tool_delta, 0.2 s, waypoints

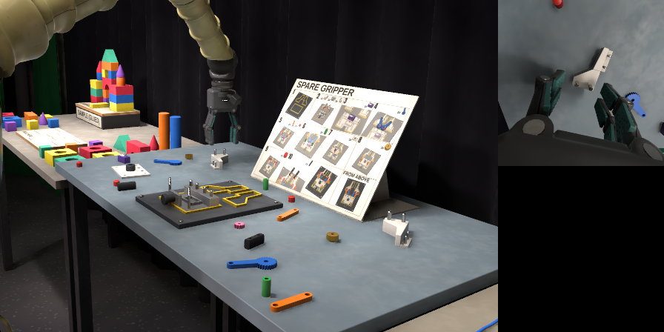R -73 333 1630, 1 100 0, -94 1 -33, 64. Base. Camera 408, 1 25 97, 100 -2 0

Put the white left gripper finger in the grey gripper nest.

R500501503500500500500 B500500500
